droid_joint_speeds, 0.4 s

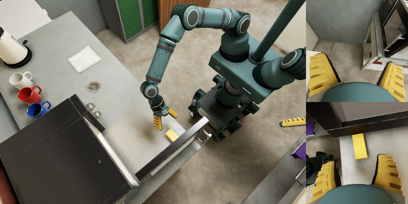R joints 4 54 8 77 18 50 80, 658 -44 93, 1 64 -76, 100 -2 0, 69. L joints 22 -20 -5 142 80 10 68, 408 349 294, 82 0 -57, 0 -100 0, 87. Torso joints 148. Camera 869 169 950, -24 -36 -90, -77 64 -5

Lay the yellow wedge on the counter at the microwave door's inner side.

[0.12, -0.38, -0.04, 0.33, 0.11, -0.11, 0.09, 0.22, 0.00, 0.00, 0.00, 0.00, 0.00, 0.00, 0.00, 0.00, 0.000]
